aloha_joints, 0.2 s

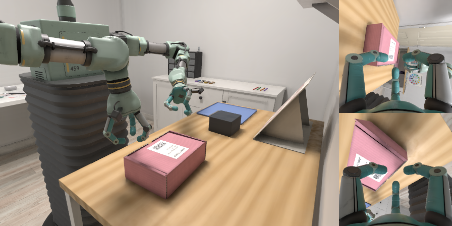R joints 94 33 -99 113 -118 88 46, 466 -96 130, 7 14 -99, -99 -13 -9, 39, tips 0 -28 133, 23 14 133, -23 14 133. L joints 81 70 -113 128 -31 -15 -47, 471 164 155, 60 -73 -33, 50 2 87, 34, tips 0 25 133, 22 -13 132, -21 -12 133. Torso joints 362. Base. Camera 862 -453 396, -56 76 -33, 80 60 1
[1.419, 1.220, -1.979, 2.239, -0.545, -0.256, -0.815, 0.24, 0.000, 0.025, 0.133, 0.022, -0.013, 0.132, -0.021, -0.012, 0.133, 1.637, 0.585, -1.732, 1.965, -2.067, 1.528, 0.800, 0.27, 0.000, -0.028, 0.133, 0.023, 0.014, 0.133, -0.023, 0.014, 0.133, 0.362, 0.000, 0.000, 0.000]

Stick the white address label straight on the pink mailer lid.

[1.419, 1.221, -1.979, 2.238, -0.545, -0.255, -0.815, 0.24, 0.000, 0.025, 0.133, 0.022, -0.013, 0.132, -0.021, -0.012, 0.132, 1.678, 0.777, -1.710, 2.074, -2.074, 1.553, 0.865, 0.28, 0.000, -0.028, 0.132, 0.024, 0.014, 0.132, -0.024, 0.014, 0.133, 0.362, 0.000, 0.000, 0.000]
